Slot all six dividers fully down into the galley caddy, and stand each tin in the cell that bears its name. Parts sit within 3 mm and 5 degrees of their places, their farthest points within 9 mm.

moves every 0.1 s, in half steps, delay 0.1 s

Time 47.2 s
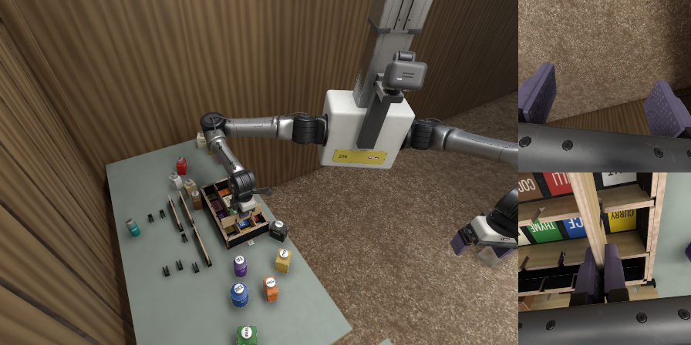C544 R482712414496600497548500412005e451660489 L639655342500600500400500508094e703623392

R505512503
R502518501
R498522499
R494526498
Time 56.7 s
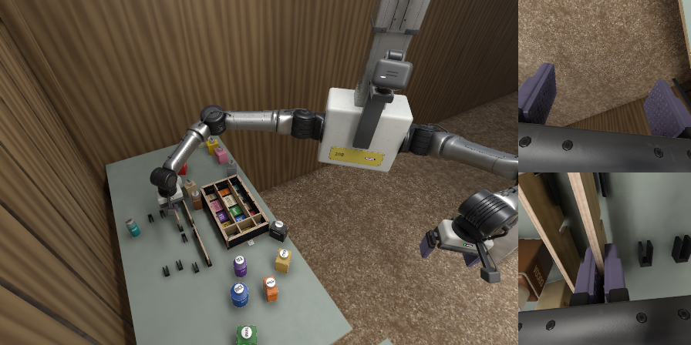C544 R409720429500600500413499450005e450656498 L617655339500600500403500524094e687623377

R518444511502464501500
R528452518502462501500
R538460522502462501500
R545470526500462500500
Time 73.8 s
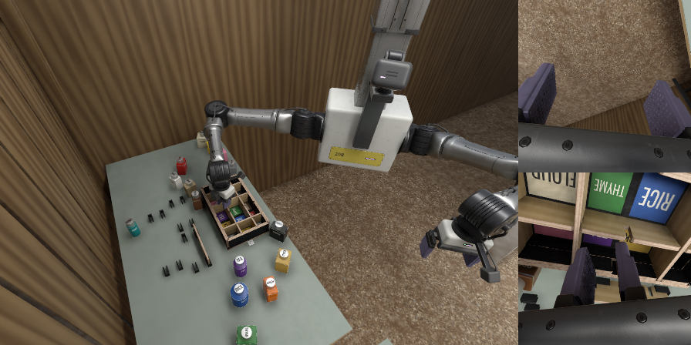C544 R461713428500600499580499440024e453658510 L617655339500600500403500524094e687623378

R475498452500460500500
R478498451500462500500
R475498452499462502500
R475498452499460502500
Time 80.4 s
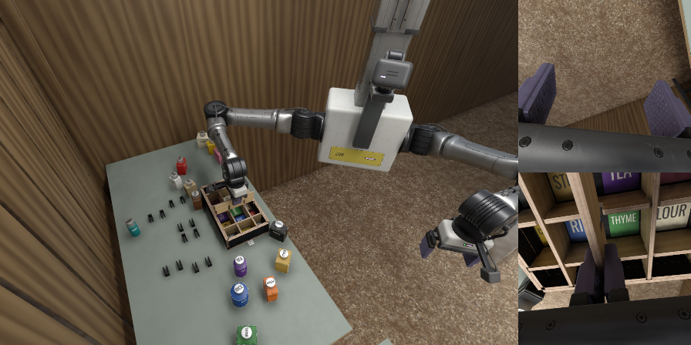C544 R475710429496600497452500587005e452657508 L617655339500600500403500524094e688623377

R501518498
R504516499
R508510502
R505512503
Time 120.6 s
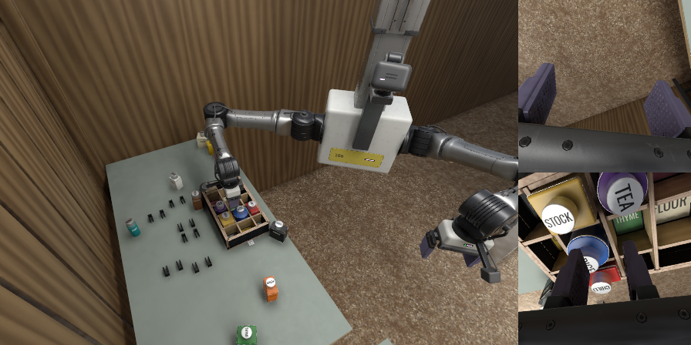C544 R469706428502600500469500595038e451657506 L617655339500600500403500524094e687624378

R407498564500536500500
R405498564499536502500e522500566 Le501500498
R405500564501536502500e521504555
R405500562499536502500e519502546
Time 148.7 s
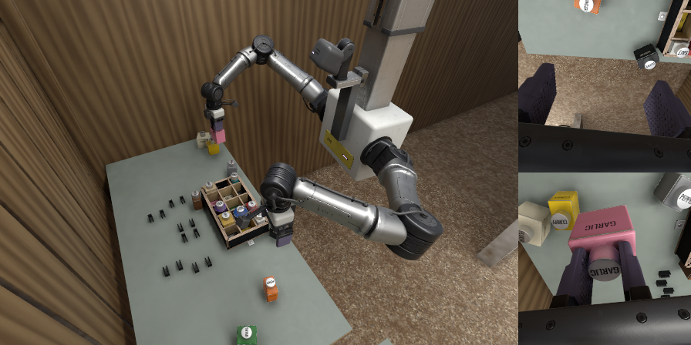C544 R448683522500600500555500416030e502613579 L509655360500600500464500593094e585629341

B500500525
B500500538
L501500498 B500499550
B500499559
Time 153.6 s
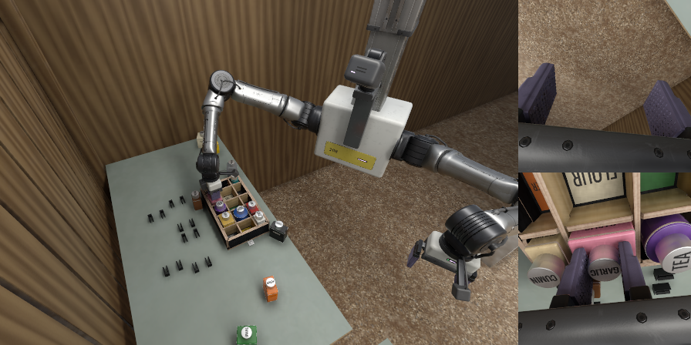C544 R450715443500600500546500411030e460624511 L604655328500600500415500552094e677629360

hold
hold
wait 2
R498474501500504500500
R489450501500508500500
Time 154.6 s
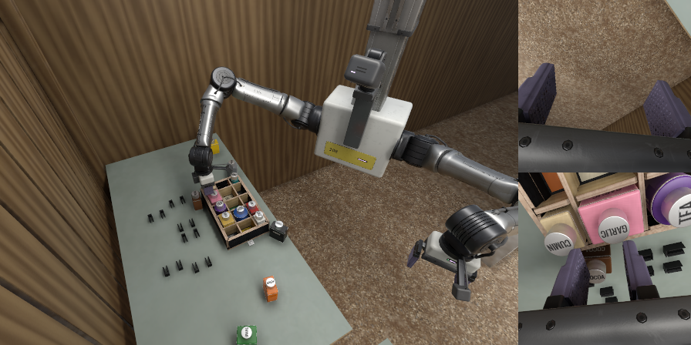C544 R442707444500600500534500406038e460623514 L604655328500600500415500552094e677629360

R472512505500510500500
R491506502500504500500
hold
hold
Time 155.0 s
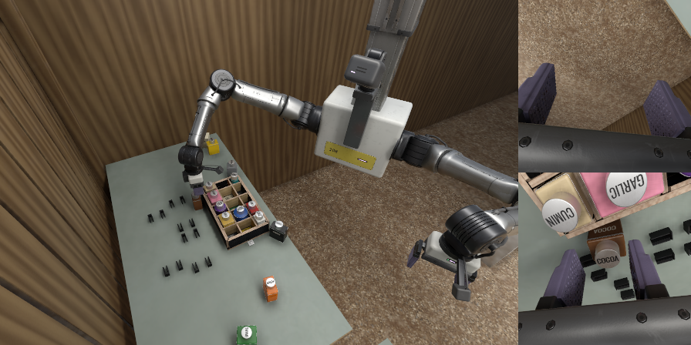C544 R434708446500600500525500403048e459625514 L604655328500600500415500552094e677629360

hold
hold
R491510496500498500500
R481522495499496502500
R477532494499494502500
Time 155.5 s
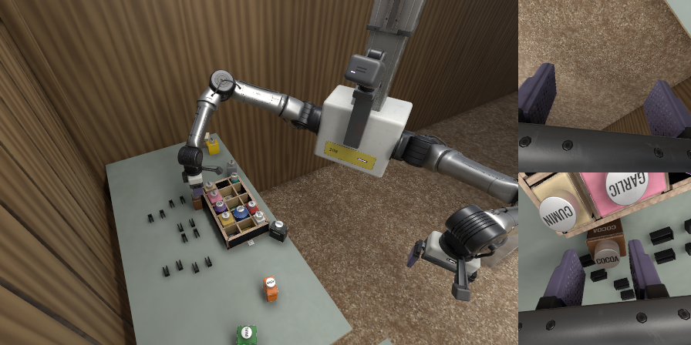C544 R433709445500600500526500403048e459625513 L604655328500600500415500552094e677629360

R481534495500496500493
R488530497
R496522499500498500460
R498512499499500502460
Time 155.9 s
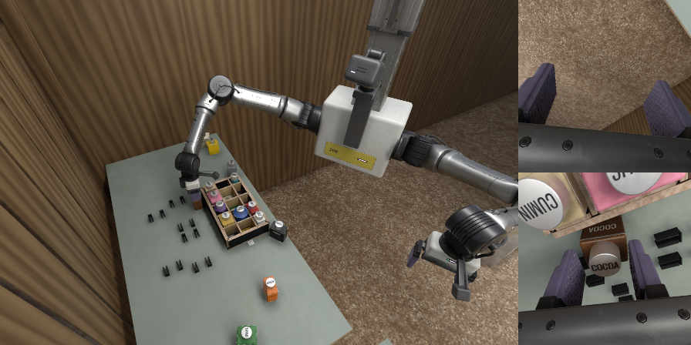C544 R429716444500600500528500404046e458629509 L604655328500600500415500552094e677629360

R500506500500500500460
R500502500500500500500
hold
hold
hold
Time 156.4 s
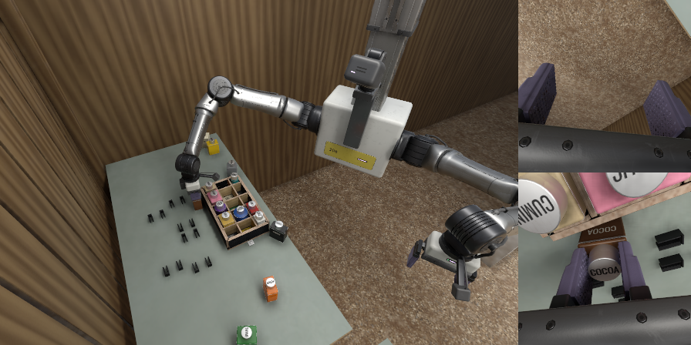C544 R429717444500600500528500404030e458629509 L604655328500600500415500552094e677629360

hold
R500476500
R500448500500498500500
R498420499500496500500
R502406501500494500500
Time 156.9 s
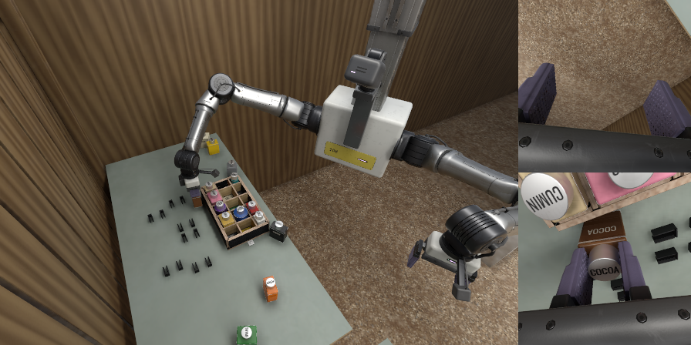C544 R430712444500600500529500404030e458627510 L604655328500600500415500552094e677629360

R515400498500492500500
R532408498500492500500
R561438497500494500500
R588470496500494500500
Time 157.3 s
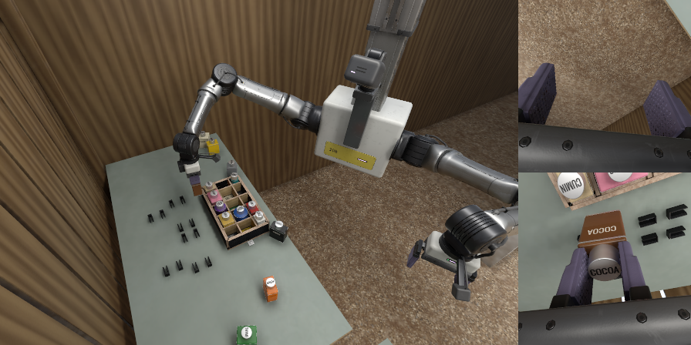C544 R434691444499600500534500406030e462620516 L604655328500600500415500552094e677629360

R602492496501494498500
R607498495501492498500
R605500495501492498500
R605500495500494500500
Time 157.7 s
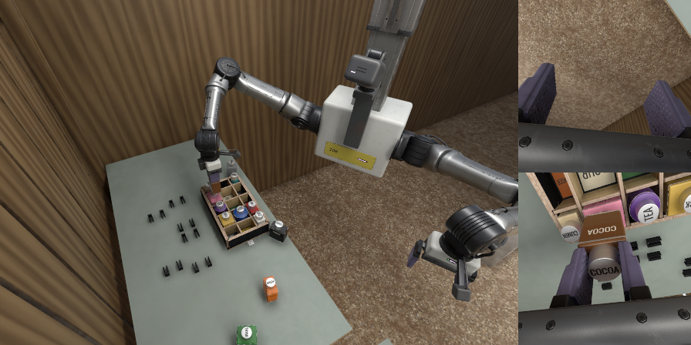C544 R455689443499600500539500408030e464615520 L604655328500600500415500552094e677629360

R605502495500494500500
R602506496501494498500
R592524495501494498500
R573540497501494498500
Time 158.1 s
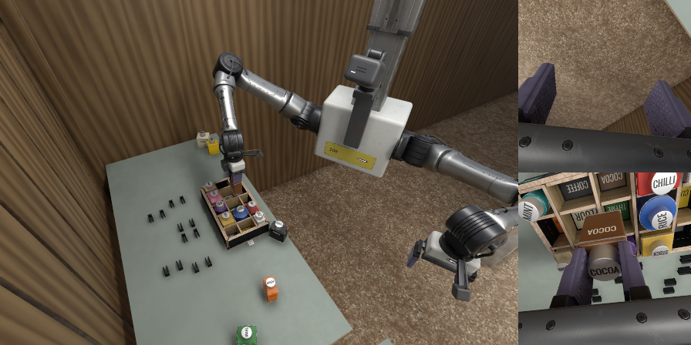C544 R477689442499600500543500410030e467610517 L604655328500600500415500552094e677629360

R544548497501494498500
R515544498
R502526501
hold
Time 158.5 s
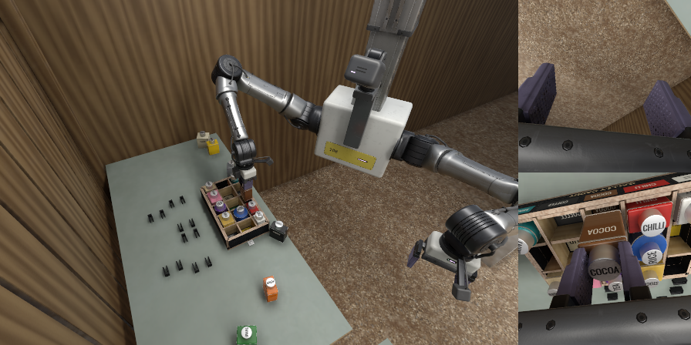C544 R484699442500600500546500411030e466609509 L604655328500600500415500552094e677629360

R500500500
hold
R498502499
R498508499
R496518499499498502500
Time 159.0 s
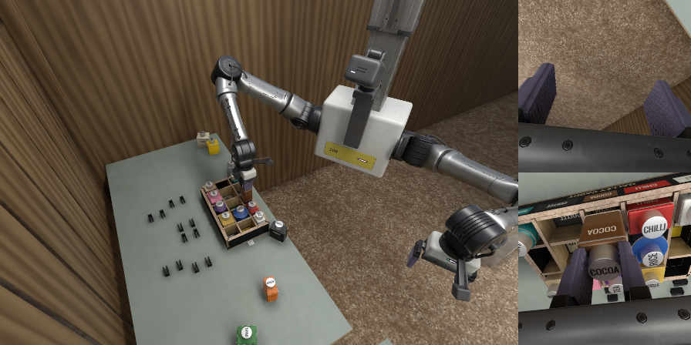C544 R484699442500600500546500411030e466610509 L604655328500600500415500552094e677629360

R498526499
R500532500
R500536500
R500540500
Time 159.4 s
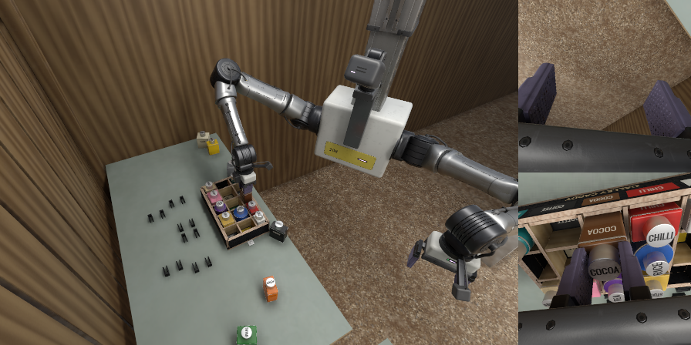C544 R484705442499600500547501412030e465611506 L604655328500600500415500552094e677629360

R500542500
R500540500e488526484
R500528500e490520491
R500518500498500499510e496510493
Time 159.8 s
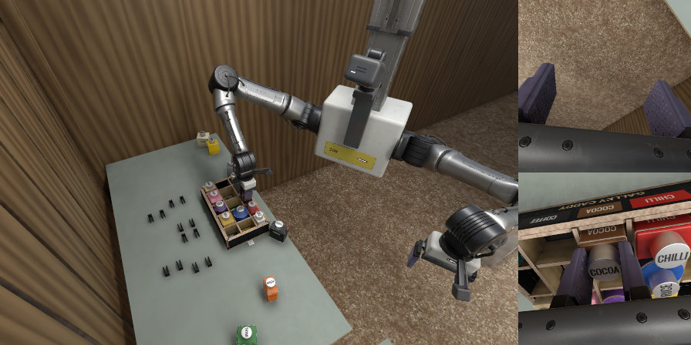C544 R484714442499600500547501412030e463615502 L604655328500600500415500552094e677629360

R500508500498500499508
R500504500500500500500
hold
hold
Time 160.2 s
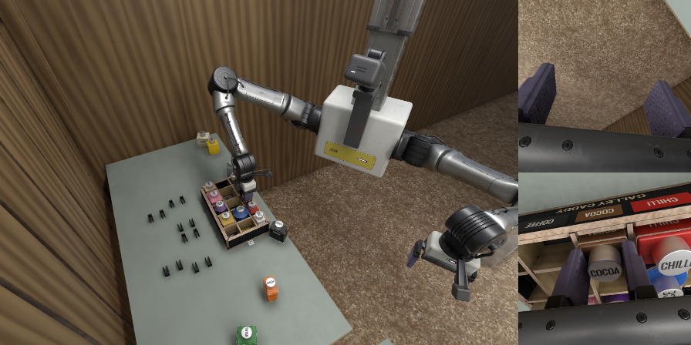C544 R484715442499600500547500411038e463617501 L604655328500600500415500552094e677629360

hold
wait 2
R500474500500496500500
R496448507500492500500
R482448537500480500500
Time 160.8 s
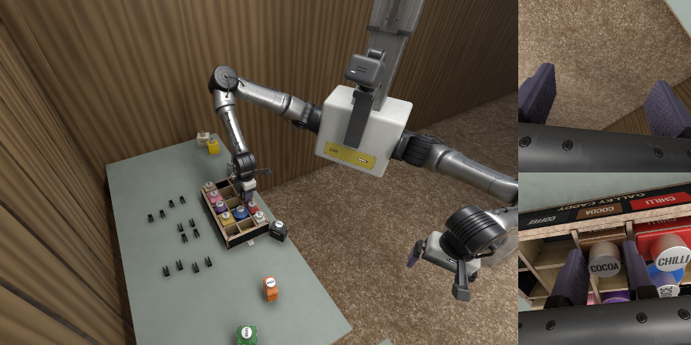C544 R484712442499600500548500412038e463616502 L604655328500600500415500552094e677629360

R466464567500468500500
R456482588502464501500
R455494594502464501510
R461500585500466500500e510578633
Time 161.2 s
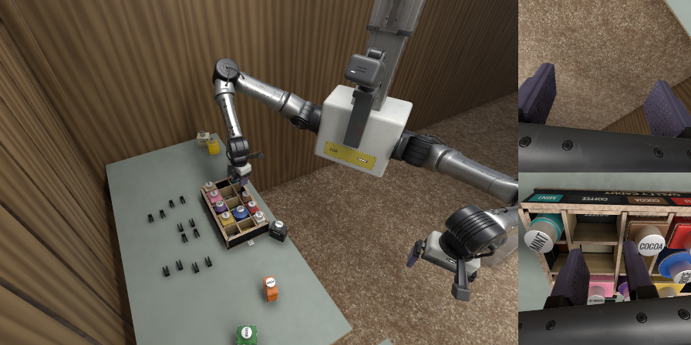C544 R477705456499600500566500425038e463618523 L604655328500600500415500552094e677629360

R468502572500470500500e520544596
R468502568502472501500e534482561
R459500576502470501500e547442548
R454498587502466501500e555438550
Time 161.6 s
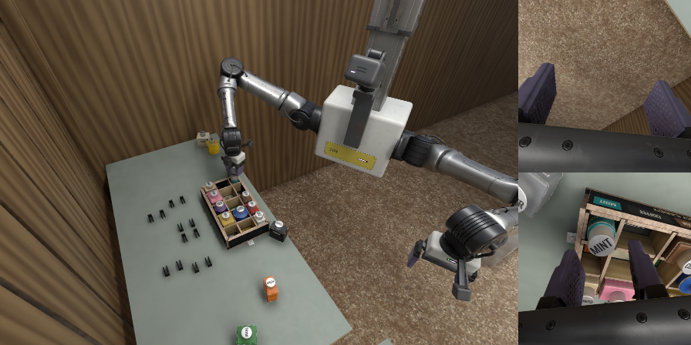C544 R470705471500600499581500442048e468625544 L604655328500600500415500552094e677629360

R454498595502464501500e558442548
R456498596502464501500
R454500595502462501500
R452498595500462500500
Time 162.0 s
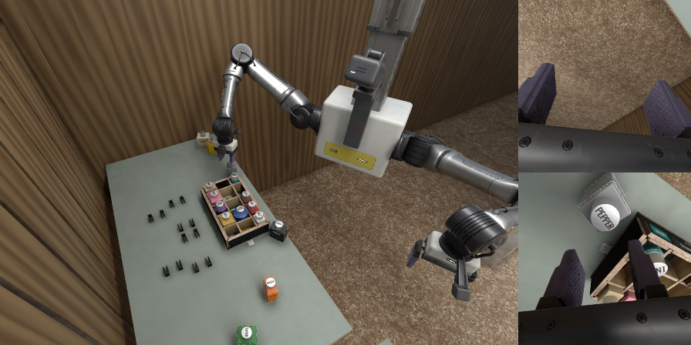C544 R460705491500600499593500464048e479614554 L604655328500600500415500552094e677630360

R454498595500462500500
R454500595502462501500
R454500595502462501500
R454498595502462501500
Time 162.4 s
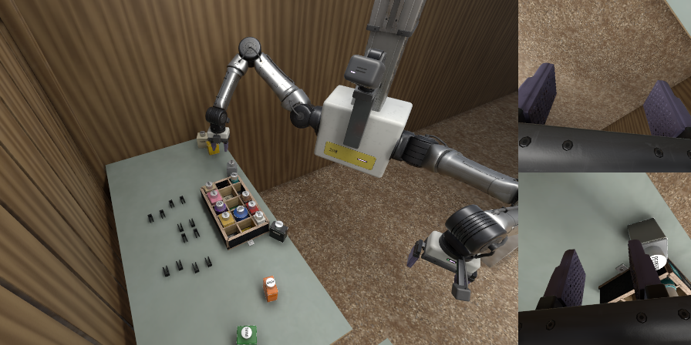C544 R450705511500600499600500491048e489610563 L604655328500600500415500552094e677630360

R454498595502460501500
R452500595502460501500
R453500593500462500500
R456502590500464500500
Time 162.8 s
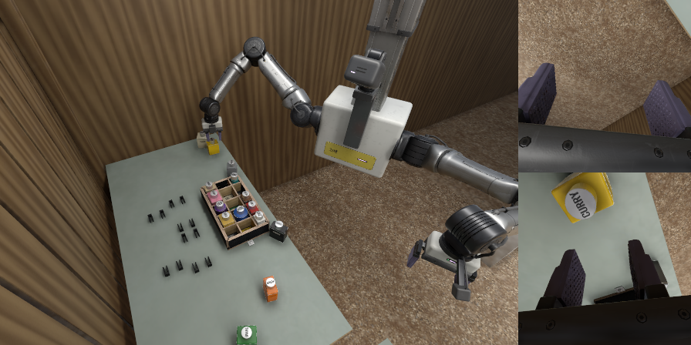C544 R440705531500600500598500519048e495612570 L604655328500600500415500552094e677630360

R468514566500470500500
R482526539502476501500
R492522514
hold
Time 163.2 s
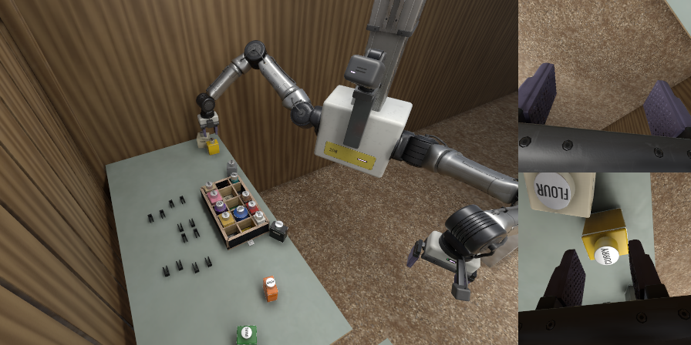C544 R434708544500600500593500538048e496617574 L604655328500600500415500552094e677630360

hold
R500500500
R501502498
R503510490500498500500
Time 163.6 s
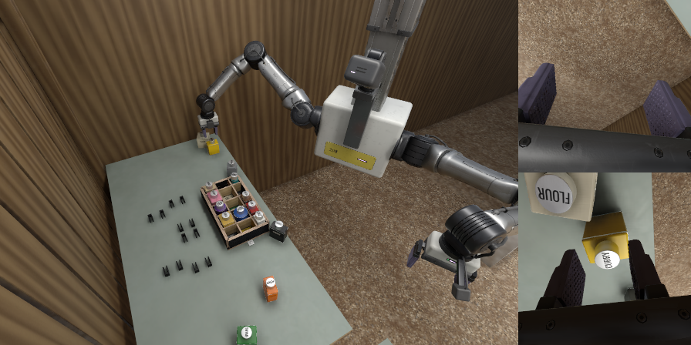C544 R434709544500600500593500538048e496618574 L604655328500600500415500552094e677630360

R507520481
R508530477
R507536481499498502493
R503530488
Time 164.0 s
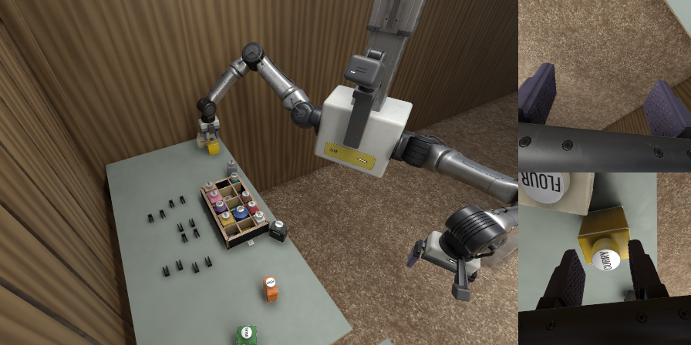C544 R435713540500600500592500539048e493619573 L604655328500600500415500552094e677630360

R502522494500500500460
R501512498500500500460
R500506500500500500462
hold
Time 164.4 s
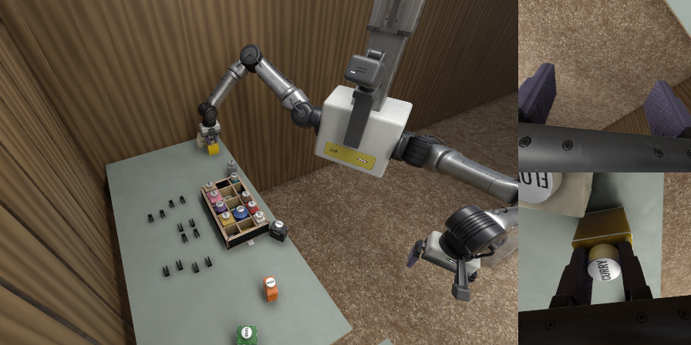C544 R436717539499600500592501540030e491621572 L604655328500600500415500552094e677630360

hold
R500474500
R500442500
R502410494
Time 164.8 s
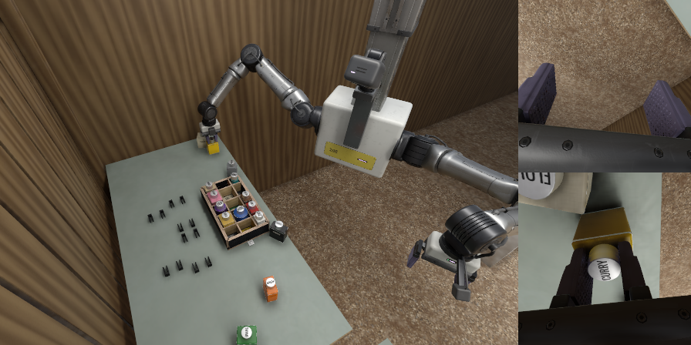C544 R436716539500600500592500539030e492620573 L604655328500600500415500552094e677630360

R507400483e536456503
R518408457500498500500e526458495
R527428429e512466487
R535456406e495478480
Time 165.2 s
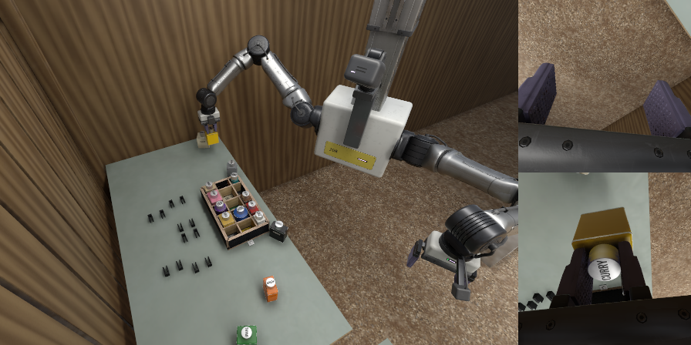C544 R438695533499600500592501540030e499612573 L604655328500600500415500552094e677629360

R540474397498498499500e483486477
R540488395
R541494393498498499500
R539496392500498500500
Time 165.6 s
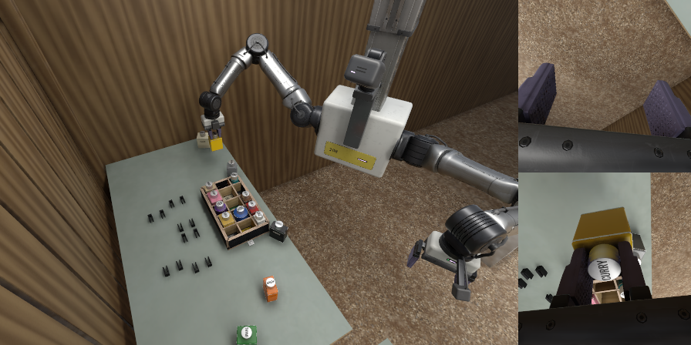C544 R447690511499600500591501541030e496608568 L604655328500600500415500552094e677629360

R539496392500498500500
R541496393
R541496393498498499500e443522450
R541494393e439526441
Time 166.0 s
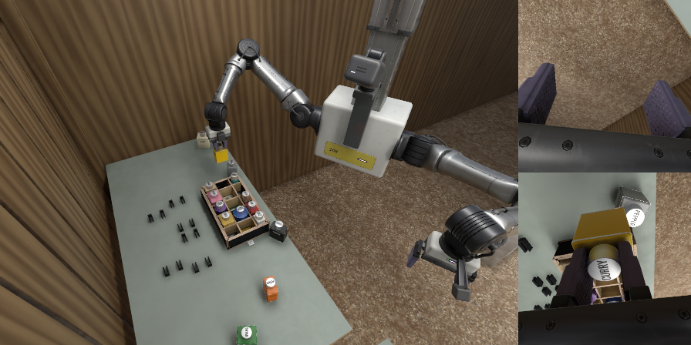C544 R455689489499600500591501542030e485611560 L604655328500600500415500552094e677629360

R540494395e438532436
R538496396500498500500e441526426
R537496400e455500414
R537494400498498499500e471470397
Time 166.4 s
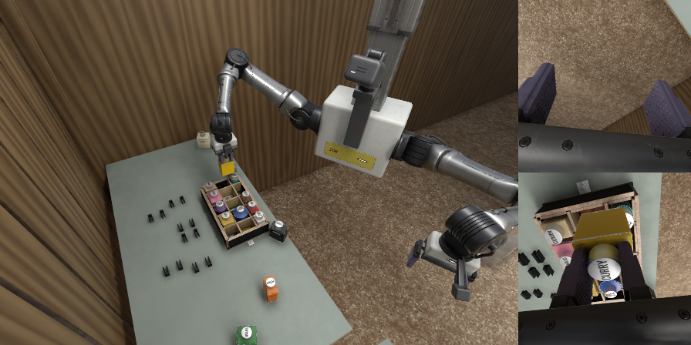C544 R463688470499600500590501543030e473616546 L604655328500600500415500552094e677629360

R538494396e485452384
R539494392498498499500e496448375
R540494388
R539494390498498499500
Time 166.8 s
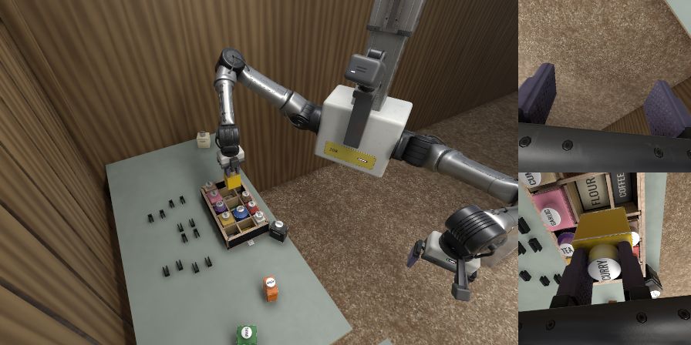C544 R471687448499600500590501544030e469608523 L604655328500600500415500552094e677629360

R541496391e503490385
R541500391500498500500e491520394
R539508392e485540399
R534526401498498499500e495538401
